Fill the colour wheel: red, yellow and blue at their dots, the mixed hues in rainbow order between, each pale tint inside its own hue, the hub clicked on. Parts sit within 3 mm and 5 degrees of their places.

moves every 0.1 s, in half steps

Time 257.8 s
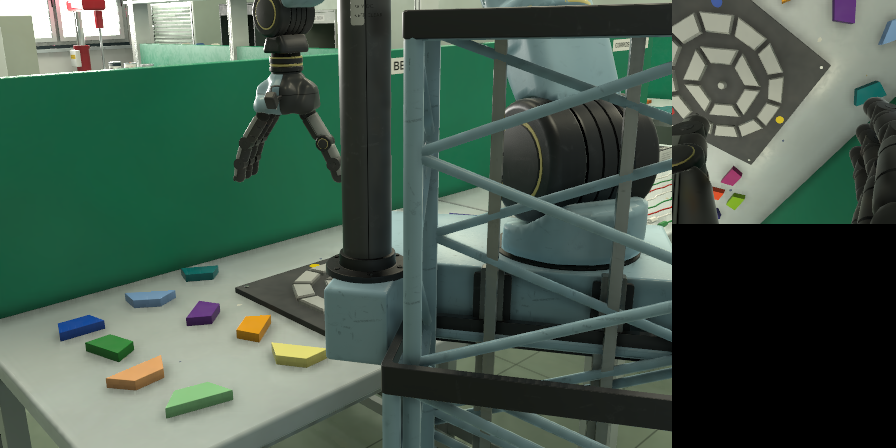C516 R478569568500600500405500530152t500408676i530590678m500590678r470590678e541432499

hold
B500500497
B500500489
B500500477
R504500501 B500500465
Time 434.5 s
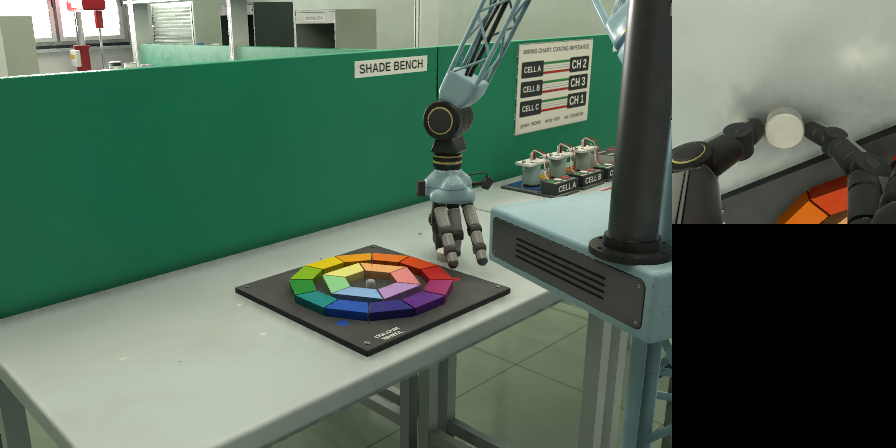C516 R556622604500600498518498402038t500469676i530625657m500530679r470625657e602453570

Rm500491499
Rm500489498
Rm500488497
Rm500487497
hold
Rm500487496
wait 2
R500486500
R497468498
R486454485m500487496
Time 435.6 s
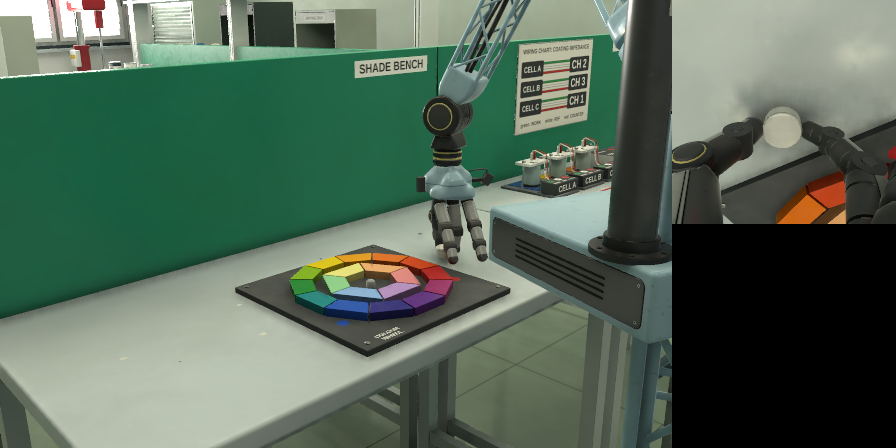C516 R556620604500600498518498402037t500467677i530625657m500527679r470625657e604451568

R471452466
R444456441
R426462422
R415478411
R414494408500500500500
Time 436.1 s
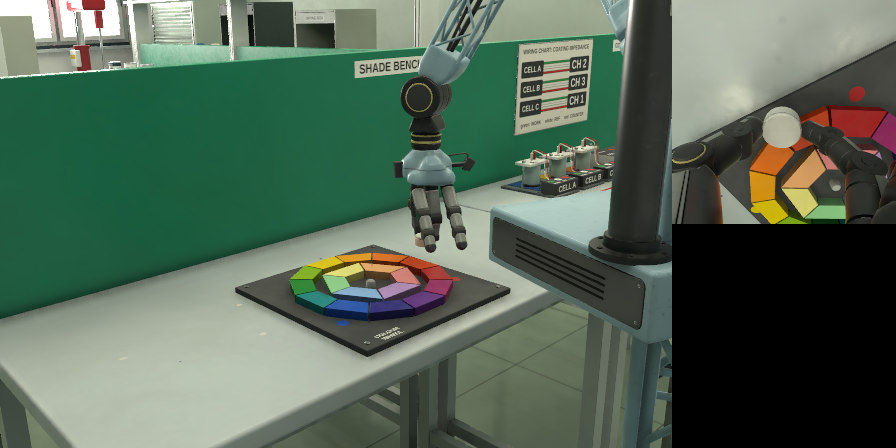C516 R541609588500600498518498402037t500467677i530625657m500527678r470625657e596443557

R414506408
R415510411
R418512413
R425514421
R443514440e442508477
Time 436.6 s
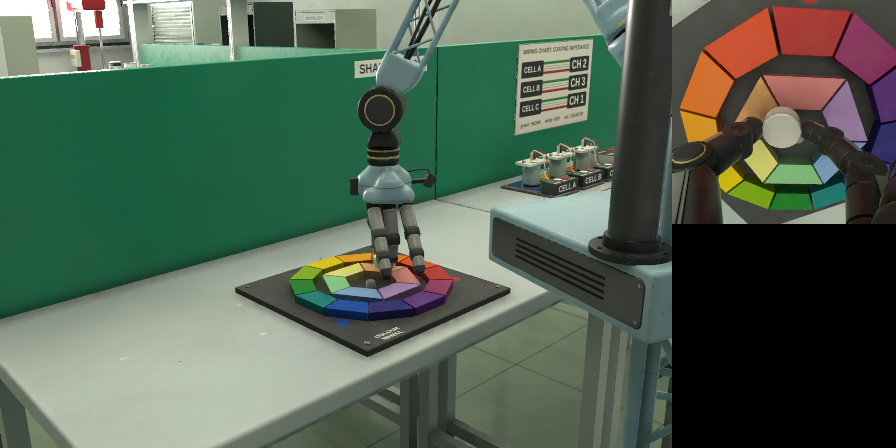C516 R519611564501600498517498402037t500467677i530625657m500527678r470625657e576443550

R463514460e458508483
R483508480e479504494
Re496502502
hold
hold
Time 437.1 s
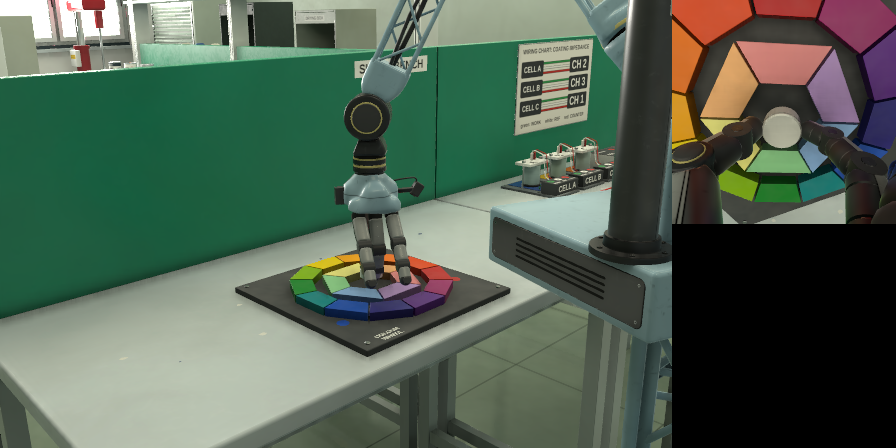C516 R514613559501600498518498402037t500467677i530625657m500527678r470625657e571444548

R499506502
R499512502
R500516500
R500518500
R500518500
